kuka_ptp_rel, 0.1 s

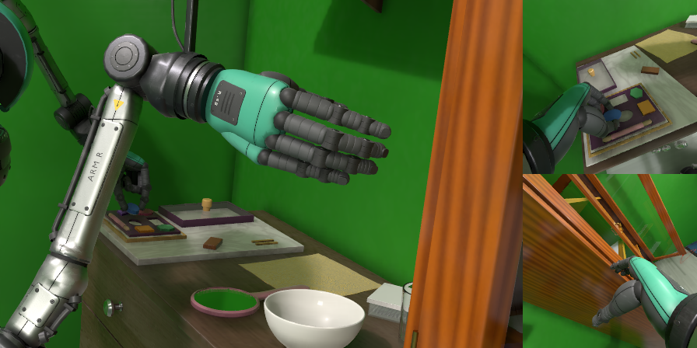R joints 28 25 6 144 -14 -94 108, 487 -360 1190, 98 5 -18, 4 -100 -3, 96, tips 15 -12 123, 21 106 124, 4 106 125, -13 107 122, -28 104 102. L joints 16 118 -70 97 38 27 92, 319 585 838, 13 -35 -93, -94 -34 0, 11, tips 15 -29 125, 15 -66 126, 6 -44 67, -10 -41 60, -21 -41 54. Torso joints 239. Base. Camera 260 -1123 1312, 18 96 -22, 98 -16 10

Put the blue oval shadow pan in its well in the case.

L: PTP_REL {A1 0.19, A2 0.05, A3 0.10, A4 0.58, A5 0.15, A6 -0.56, A7 -0.21}
L: GRIP(0.0)
